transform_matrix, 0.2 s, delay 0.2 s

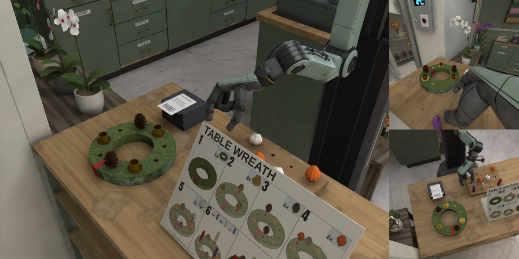R 563 -73 152, 51 7 -86, 14 -99 0, 33, tips 19 20 149, 19 92 150, 8 52 89, -13 48 80. Camera 1199 553 810, -51 -60 -61, -75 66 -1
matrix: 0.849 0.136 0.511 0.563 0.119 -0.991 0.067 -0.073 0.515 0.003 -0.857 0.152; gripper: 0.033; thumb: 0.019 0.020 0.149; index: 0.019 0.092 0.150; middle: 0.008 0.052 0.089; ring: -0.013 0.048 0.080

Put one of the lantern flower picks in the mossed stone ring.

matrix: 0.824 0.235 0.515 0.529 0.196 -0.972 0.129 0.011 0.531 -0.006 -0.847 0.150; ring: -0.013 0.048 0.079
